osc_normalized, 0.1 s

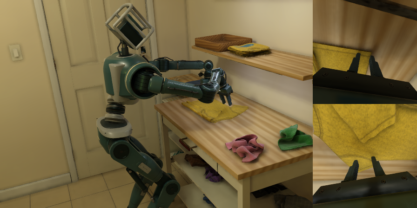R 597 -76 835, 33 8 -94, -28 96 -1, 39. L 621 177 808, 1 0 -100, 100 -1 1, 28. Base. Camera -390 -1686 1524, 30 89 -33, 93 -35 -9

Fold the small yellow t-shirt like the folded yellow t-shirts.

[0.072, 0.005, -0.011, 0.004, -0.019, 0.026, 0.30, 0.000, 0.000, 0.000, 0.000, 0.000, 0.000, 0.50, 0.000, 0.000, 0.000]
